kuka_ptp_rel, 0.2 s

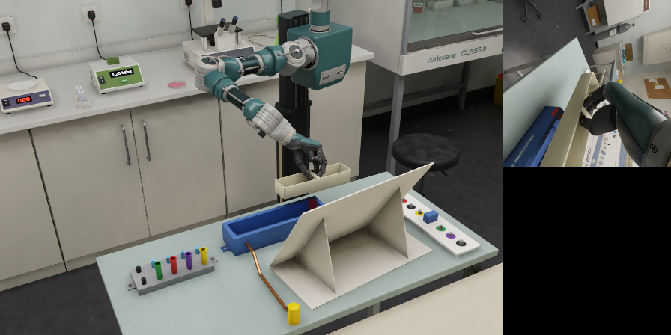R joints 41 97 -51 96 135 -49 -107, 481 -441 138, 52 -11 -85, 21 98 0, 8, tips 15 34 124, 24 56 126, 6 58 124, -10 43 56, -22 41 51. Torso joints 689. Base. Camera 1491 -1436 968, -70 52 -49, 62 79 -4

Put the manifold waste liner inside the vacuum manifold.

PTP_REL {A1 0.82, A2 -2.14, A3 0.42, A4 -10.19, A5 2.29, A6 -7.05, A7 -6.29}
GRIP(0.0)
